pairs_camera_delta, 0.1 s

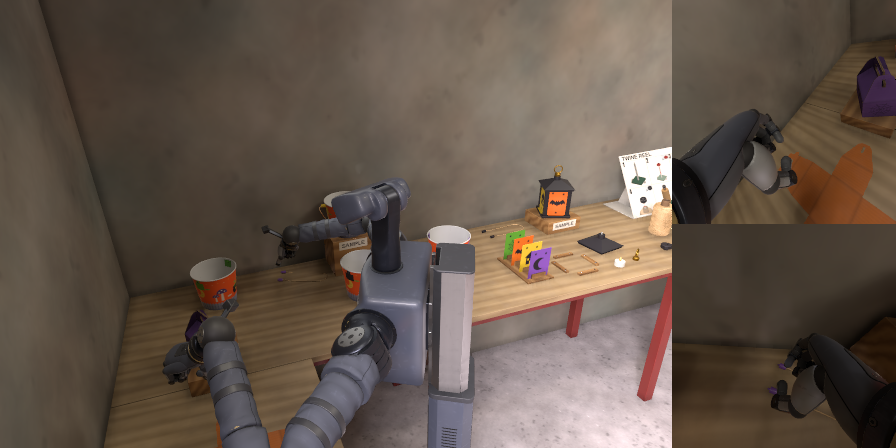R -232 153 1967, -34 83 44, 9 -43 90, 12, tips 17 27 105, 18 65 106, 6 43 74, -10 40 65, -21 39 59. L -331 350 1115, 2 79 61, 97 14 -21, 13, tips 17 -27 106, 17 -66 107, 6 -43 74, -10 -40 66, -22 -39 59. Base. Camera 1063, -7 -90 -43

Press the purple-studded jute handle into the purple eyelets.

R: position x=+8 y=+36 z=+18 rotation rx=+0.3 ry=+0.8 rz=+0.2 grip=+3 thumb thumb_x=+0 thumb_y=-1 thumb_z=+1 index index_x=-1 index_y=+3 index_z=+2 middle middle_x=+0 middle_y=+0 middle_z=+1 ring ring_x=+0 ring_y=+0 ring_z=+0 little little_x=+0 little_y=+0 little_z=+1 | L: position x=+0 y=+0 z=+1 rotation rx=+0.0 ry=+0.1 rz=+0.0 grip=+2 thumb thumb_x=+0 thumb_y=+1 thumb_z=+1 index index_x=+0 index_y=-2 index_z=+1 middle middle_x=+0 middle_y=+0 middle_z=+1 ring ring_x=+0 ring_y=+0 ring_z=+0 little little_x=+0 little_y=+0 little_z=+1 | base forward=+0 left=+0 turn_left=+0.0
